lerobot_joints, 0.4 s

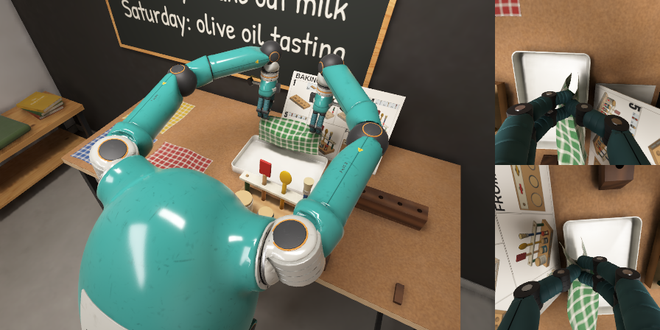R joints 115 38 -72 55 95 -98 -140, 627 -101 183, -1 0 -100, -100 -4 1, 0, tips 0 -5 141, 12 8 145, -12 8 145. L joints 116 39 -73 57 -84 98 46, 621 97 183, -1 0 -100, 100 3 -1, 0, tips 0 -6 141, 12 -15 144, -12 -15 145. Torso joints 420. Base. Camera -202 -295 828, 61 35 -71, 50 -87 0
{"right_j1.pos": 115.3, "right_j2.pos": 38.0, "right_j3.pos": -72.0, "right_j4.pos": 54.8, "right_j5.pos": 94.6, "right_j6.pos": -98.1, "right_j7.pos": -139.8, "right_grip.pos": 0, "right_thumb_x.pos": 0.0, "right_thumb_y.pos": -4.6, "right_thumb_z.pos": 141.5, "right_index_x.pos": 11.5, "right_index_y.pos": 8.1, "right_index_z.pos": 144.6, "right_middle_x.pos": -11.5, "right_middle_y.pos": 7.6, "right_middle_z.pos": 144.6, "left_j1.pos": 115.7, "left_j2.pos": 38.9, "left_j3.pos": -73.3, "left_j4.pos": 57.3, "left_j5.pos": -84.1, "left_j6.pos": 97.6, "left_j7.pos": 46.0, "left_grip.pos": 0, "left_thumb_x.pos": 0.0, "left_thumb_y.pos": -6.4, "left_thumb_z.pos": 140.7, "left_index_x.pos": 11.5, "left_index_y.pos": -14.8, "left_index_z.pos": 144.4, "left_middle_x.pos": -11.5, "left_middle_y.pos": -14.9, "left_middle_z.pos": 145.0, "t1.pos": 419.6, "forward.pos": 0.0, "left.pos": 0.0, "turn_left.pos": 0.0}

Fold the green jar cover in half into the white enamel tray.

{"right_j1.pos": 115.3, "right_j2.pos": 38.0, "right_j3.pos": -72.0, "right_j4.pos": 54.8, "right_j5.pos": 94.6, "right_j6.pos": -98.1, "right_j7.pos": -139.7, "right_grip.pos": 0, "right_thumb_x.pos": 0.0, "right_thumb_y.pos": 14.3, "right_thumb_z.pos": 129.8, "right_index_x.pos": 11.5, "right_index_y.pos": -9.3, "right_index_z.pos": 135.8, "right_middle_x.pos": -11.5, "right_middle_y.pos": -9.4, "right_middle_z.pos": 135.5, "left_j1.pos": 115.7, "left_j2.pos": 39.0, "left_j3.pos": -73.2, "left_j4.pos": 57.3, "left_j5.pos": -84.0, "left_j6.pos": 97.6, "left_j7.pos": 46.0, "left_grip.pos": 0, "left_thumb_x.pos": 0.0, "left_thumb_y.pos": -23.9, "left_thumb_z.pos": 128.3, "left_index_x.pos": 11.5, "left_index_y.pos": 0.5, "left_index_z.pos": 138.0, "left_middle_x.pos": -11.5, "left_middle_y.pos": 4.1, "left_middle_z.pos": 136.9, "t1.pos": 419.6, "forward.pos": -0.1, "left.pos": 0.6, "turn_left.pos": 0.0}
